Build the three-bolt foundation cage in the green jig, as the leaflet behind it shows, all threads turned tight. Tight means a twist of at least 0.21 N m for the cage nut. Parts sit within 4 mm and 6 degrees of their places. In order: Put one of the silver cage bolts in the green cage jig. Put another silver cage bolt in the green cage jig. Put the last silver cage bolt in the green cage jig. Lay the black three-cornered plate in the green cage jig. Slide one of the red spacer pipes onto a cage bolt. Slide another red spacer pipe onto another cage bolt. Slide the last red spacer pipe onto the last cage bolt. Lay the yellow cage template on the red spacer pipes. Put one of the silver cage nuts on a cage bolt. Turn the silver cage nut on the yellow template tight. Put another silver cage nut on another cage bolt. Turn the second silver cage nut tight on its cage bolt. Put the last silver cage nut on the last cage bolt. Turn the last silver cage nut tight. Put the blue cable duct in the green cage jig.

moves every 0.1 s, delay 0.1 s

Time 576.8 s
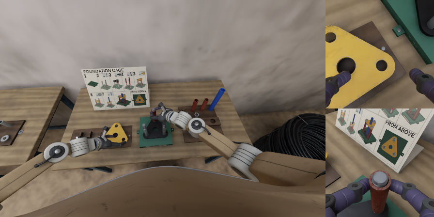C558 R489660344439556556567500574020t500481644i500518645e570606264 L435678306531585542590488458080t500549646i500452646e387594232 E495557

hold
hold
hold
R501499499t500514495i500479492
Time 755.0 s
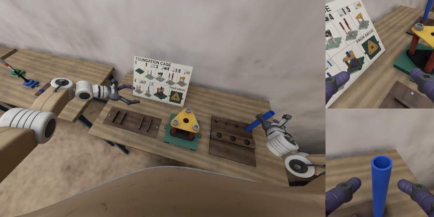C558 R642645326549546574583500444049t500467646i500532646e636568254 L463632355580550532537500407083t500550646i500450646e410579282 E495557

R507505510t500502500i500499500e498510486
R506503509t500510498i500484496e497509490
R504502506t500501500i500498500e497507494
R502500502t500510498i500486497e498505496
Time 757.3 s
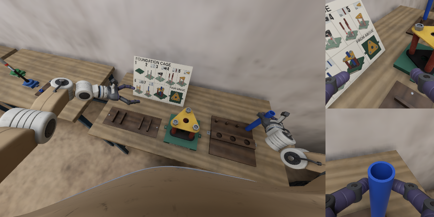C558 R646647330549546574583500445024t500480645i500521646e635572248 L463632355580550532537500407083t500550646i500450646e410579282 E495557

R499486499e504492497
R498472499e509482496
R492463499500497500500
R484461498500493500500
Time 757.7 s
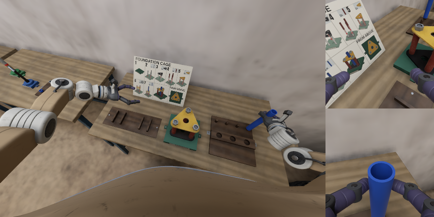C558 R645642330549547574583500445024t500480645i500521646e637569247 L463632355580550532537500407083t500550646i500450646e410579282 E495557

R473464497500488499500
R463469496499484499500
R458474496499482499500
R457476496500481498500
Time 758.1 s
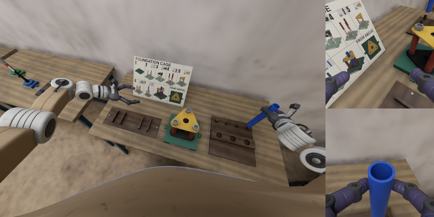C558 R633627329535548581592499461024t500480645i500521646e642555247 L463632355580550532537500407083t500550646i500450646e410579282 E495557

R457478495501481498500
R456477495500481499500
R456477496500481499500
R456477496500481499500
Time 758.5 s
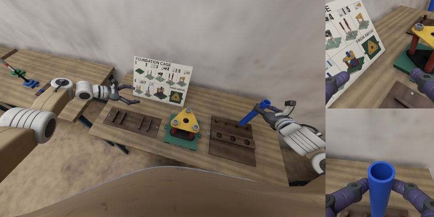C558 R615618328514548587599497486024t500480645i500521646e643549248 L463632355580550532537500407083t500550646i500450646e410579282 E495557

R457477496501481499500
R456476496501480499500
R457479496501480499500
R456480496500481499500
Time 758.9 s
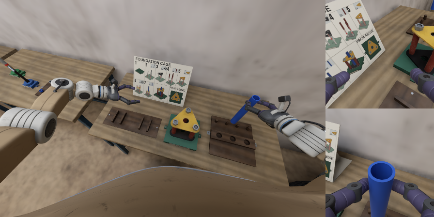C558 R597609327491547588599495513024t500480645i500521646e644542249 L463632355580550532537500407083t500550646i500450646e410579282 E495557

R457482496500481499500
R457484496501481499500
R457488496501481499500
R457490496500480499500
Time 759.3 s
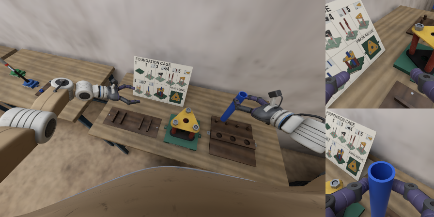C558 R579603326469547583592493538024t500480645i500521646e644539250 L463632355580550532537500407083t500550646i500450646e411579282 E495557

R457493496500480499500
R457495496501481499500
R457497497501481500500
R457498497501481500500
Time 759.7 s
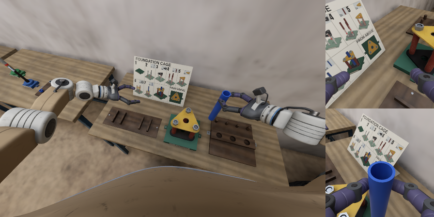C558 R563601325452547574581491558024t500480645i500521646e644543251 L463632355580550532537500407083t500550646i500450646e411579282 E495557

R458500497500481499500
R458501497500481499500
R463504498501484499500
R470507498501487500500
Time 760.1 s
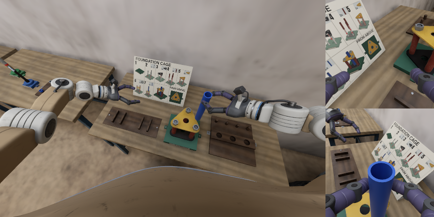C558 R543601323432546557560489579024t500480645i500521646e639561256 L463632355580550532537500407083t500550646i500450646e411579282 E495557

R476510497500489500500
R483510498500492500500
R490506498
R495501498500498500500
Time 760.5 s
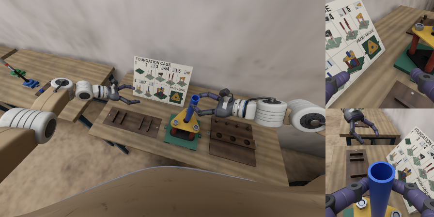C558 R535605323426546548549489586024t500480645i500521646e635568260 L463632355580550532537500407083t500550646i500450646e411579282 E495557

R499499498
hold
R500499499
R500501499500501499500
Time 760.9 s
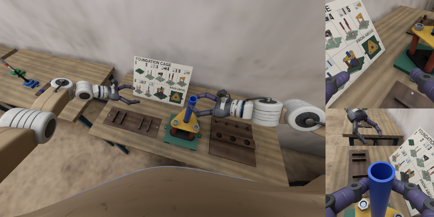C558 R534606322425546547548489587024t500480645i500521646e634569260 L463632355580550532537500407083t500550646i500450646e411579282 E495557

R499503499501502498500
R499504498
R499503498501501499500
R500503499
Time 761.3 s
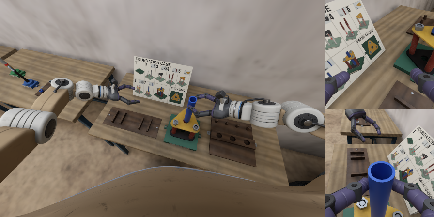C558 R534608323426547549549487586024t500480645i500521646e634570260 L463632355580550532537500407083t500550646i500450646e411579282 E495557

hold
R499500498
R498499497
R498499496
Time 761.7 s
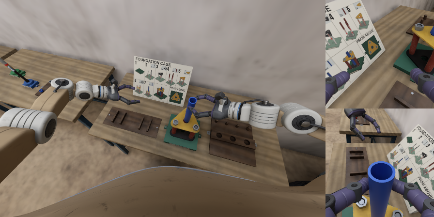C558 R534609323427547549549487586024t500480645i500521646e634571260 L463632355580550532537500407083t500550646i500450646e411579282 E495557

R498498496
R498498496
hold
R499500498
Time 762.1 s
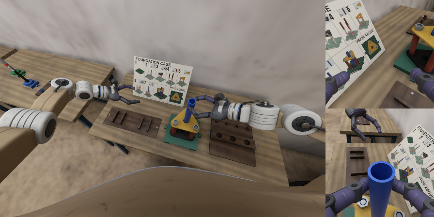C558 R533609322427547549549487586024t500480645i500521646e634571259 L463632355580550532537500407083t500550646i500450646e411579282 E495557

hold
R500501499
R500502499
R500503500
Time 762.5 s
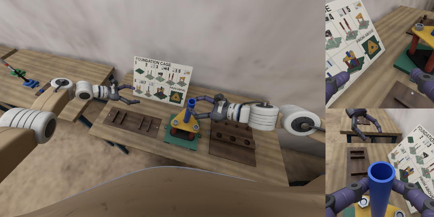C558 R533610322427547549549487586024t500480645i500521646e633571259 L463632355580550532537500407083t500550646i500450646e411579282 E495557

R500502499
hold
hold
hold
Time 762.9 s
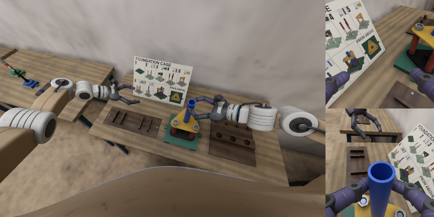C558 R533611322427547549549487586024t500480645i500521646e633572259 L463632355580550532537500407083t500550646i500450646e411579282 E495557

hold
hold
R500499499
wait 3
R500505501499501501500
R501512503498501502500
R502516505497500503500
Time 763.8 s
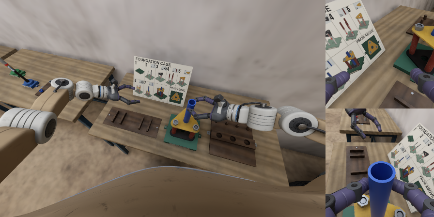C558 R533612322427547549550488586024t500480645i500521646e633572259 L463632355580550532537500407083t500550646i500450646e411579282 E495557

R503516505497500503500
R503516505496500502500
R503517504496500502500
R502517503497500501500
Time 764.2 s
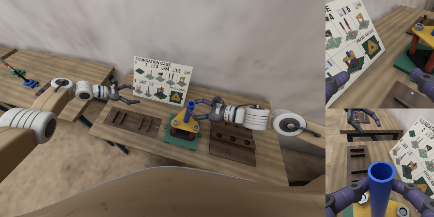C558 R535619325425547547550494586024t500480645i500521646e631575258 L463632355580550532537500407083t500550646i500450646e411579282 E495557

R501517503497500501500
R501517502497500500500
R500517501498500500500
R500520500
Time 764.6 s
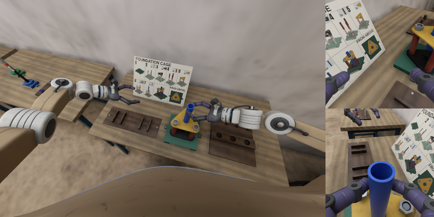C558 R535628327424548544550499586024t500480645i500521646e629579259 L463632355580550532537500407083t500550646i500450646e411579282 E495557

R500524499
R500522498e493509502
R500517498
R500513499
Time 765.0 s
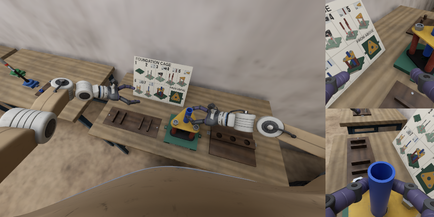C558 R535637327424548544550500587024t500480645i500521646e626582259 L463632355580550532537500407083t500550646i500450646e411579282 E495557

R500510499
R499505499
hold
hold
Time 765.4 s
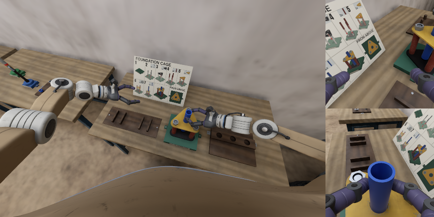C558 R536641327424548544550500587024t500480645i500521646e625584259 L463632355580550532537500407083t500550646i500450646e411579282 E495557

hold
R500499498
hold
R501501498
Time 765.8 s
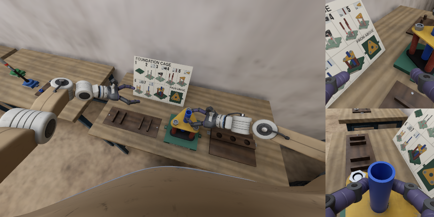C558 R536641327424548544550500587024t500480645i500521646e625584258 L463632355580550532537500407083t500550646i500450646e411579282 E495557

R501502499
R500503499
R499503499
R499503498
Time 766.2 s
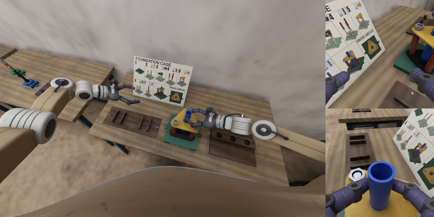C558 R536643327424548544550500586024t500480645i500521646e624585258 L463632355580550532537500407083t500550646i500450646e411579282 E495557

R499503498
R499503499
R500503499
R500503499
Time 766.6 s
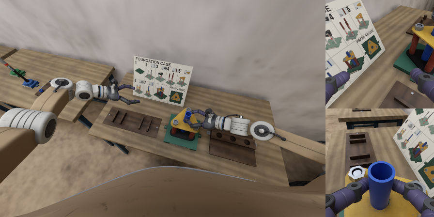C558 R536645327424548544550499587024t500480645i500521646e624585258 L463632355580550532537500407083t500550646i500450646e411579282 E495557

R500503499
R499503499
R500503498
R500502498
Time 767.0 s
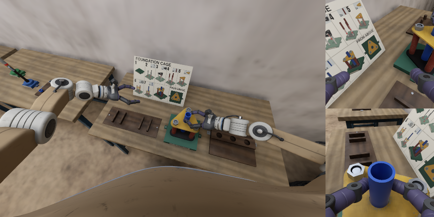C558 R536646327424548544550499586024t500480645i500521646e623586258 L463632355580550532537500407083t500550646i500450646e411579282 E495557

hold
R499499499
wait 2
Rt500514494i500477491
Rt500499500i500499500
Rt500498500i500502500
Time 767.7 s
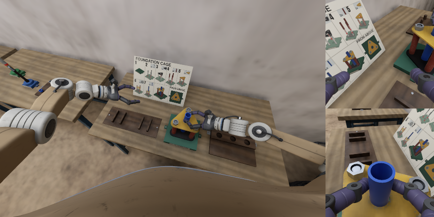C558 R536647327424548544550499586025t500480645i500521646e623587258 L463632355580550532537500407083t500550646i500450646e411579282 E495557

Rt500497500i500504500
Rt500494500i500507500
Rt500492500i500507500
Rt500494500i500505500
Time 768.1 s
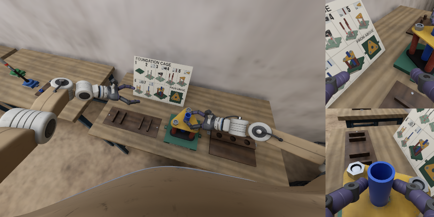C558 R536647327424548544550499586036t500474645i500526646e623587258 L463632355580550532537500407083t500550646i500450646e411579282 E495557

Ri500502500
hold
Rt500500501
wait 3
R507494494
R515489490
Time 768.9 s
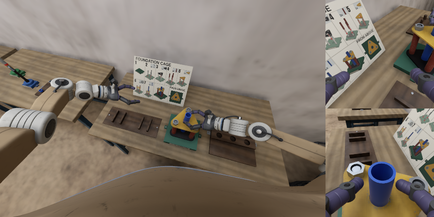C558 R536647326424548544550500587043t500470646i500530646e624586258 L463632355580550532537500407083t500550646i500450646e411579282 E495557

R521485487
R523482486
R524477484
R526471483
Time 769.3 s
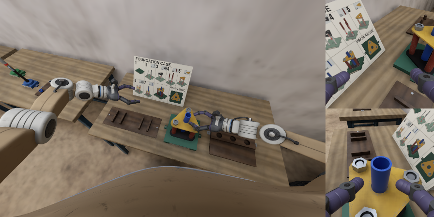C558 R545641322424548544550499586043t500470646i500530646e632577253 L463632355580550532537500407083t500550646i500450646e410579282 E495557

R528467482
R528467483
R522473485
R515480489
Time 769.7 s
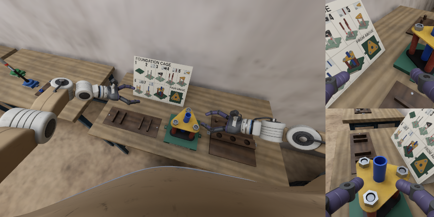C558 R557628315425548544550499586043t500470646i500530646e641559250 L463632355580550532537500407083t500550646i500450646e410579282 E495557

R507489494
R502495498
hold
hold
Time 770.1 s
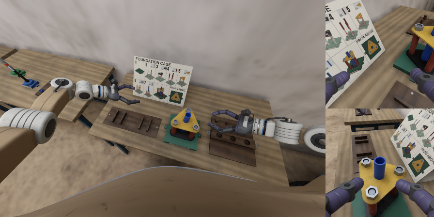C558 R560625313424548544550500586043t500470646i500530646e642554249 L463632355580550532537500407083t500550646i500450646e410579282 E495557

hold
hold
hold
hold
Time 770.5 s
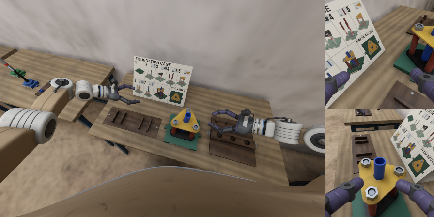C558 R559625313424548544550499586043t500470646i500530646e642554249 L463632355580550532537500407083t500550646i500450646e410579282 E495557

hold
hold
hold
hold
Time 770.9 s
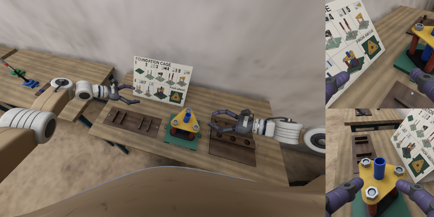C558 R559625313424548544550499586043t500470646i500530646e642554249 L463632355580550532537500407083t500550646i500450646e410579282 E495557

done
